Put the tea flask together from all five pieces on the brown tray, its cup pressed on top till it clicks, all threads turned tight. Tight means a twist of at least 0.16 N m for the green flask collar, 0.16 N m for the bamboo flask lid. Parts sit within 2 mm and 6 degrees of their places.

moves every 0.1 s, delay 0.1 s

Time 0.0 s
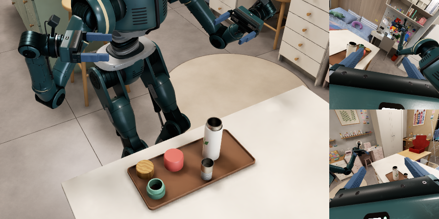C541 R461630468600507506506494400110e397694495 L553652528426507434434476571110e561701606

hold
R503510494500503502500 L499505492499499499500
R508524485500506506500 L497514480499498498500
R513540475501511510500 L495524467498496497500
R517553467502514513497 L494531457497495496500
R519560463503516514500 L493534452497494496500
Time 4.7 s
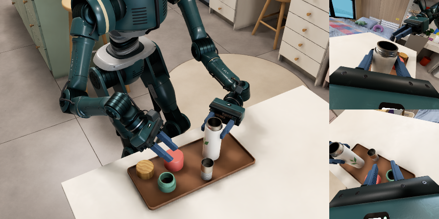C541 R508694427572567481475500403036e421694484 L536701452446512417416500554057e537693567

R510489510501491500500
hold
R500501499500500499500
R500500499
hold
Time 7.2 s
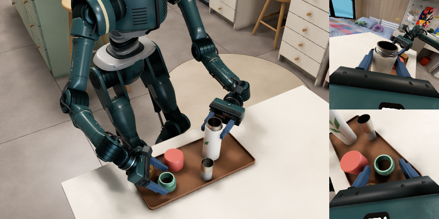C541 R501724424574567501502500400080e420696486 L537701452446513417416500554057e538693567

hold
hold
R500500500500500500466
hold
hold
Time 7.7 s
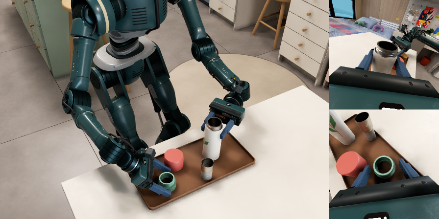C541 R503726424574567501502499400076e422696486 L536701452446513417416500554057e538693567

hold
hold
hold
R500498500
R501490501e502499499
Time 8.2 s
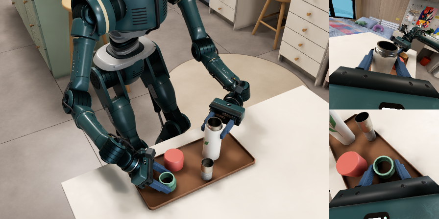C541 R503726424574567501502499400057e422696486 L536701452446513417416500554057e538693567

R503479503500499500500e502497497
R508466507500495500500e504492491
R514455512501492500500e507488486
R521450517501489500500e514485484
R525451522500486500500e520484484
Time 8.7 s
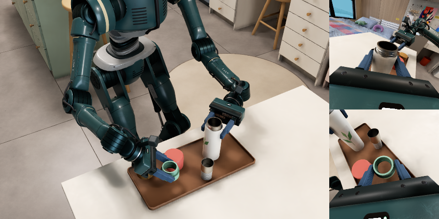C541 R506712427574567506508500400056e423693483 L536701452446513417416500554057e538693567

R528455525500484500500
R530457527500483500500
R532460528501483500500
R535465530501482500500
R537476532501483499500
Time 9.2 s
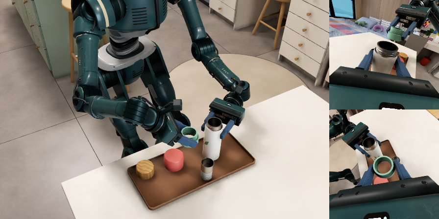C541 R521688440569567527536500407056e437684475 L536701452446513417416500554057e537693567

R537488532500484499500e537490501
R533501528500486500500
R526510523500489500500
R514512513500493500500
R506509505
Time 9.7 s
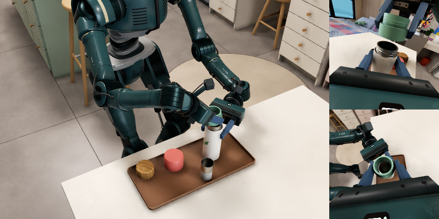C541 R538683456559567545560501420056e454678475 L537701452446512417416500554057e538693567

R501505501500499500500
hold
R500500500
hold
hold
R499501499500500499500
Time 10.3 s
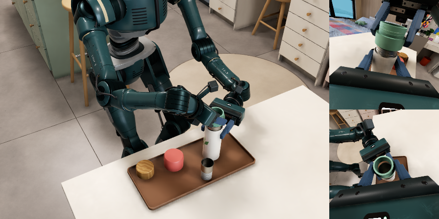C541 R540686457557567547563501422056e455678476 L536701452446512417416500554057e538693567

R499502498
R499502498
hold
R500502500
R500503500
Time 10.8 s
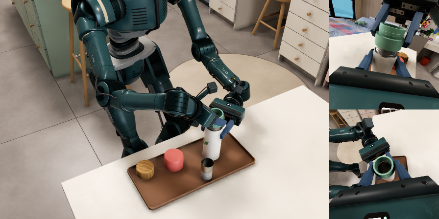C541 R540687456558566547563500422056e455679476 L536701452446512417416500554057e538693567

R500504500
R500503500
R500502500
hold
hold
hold
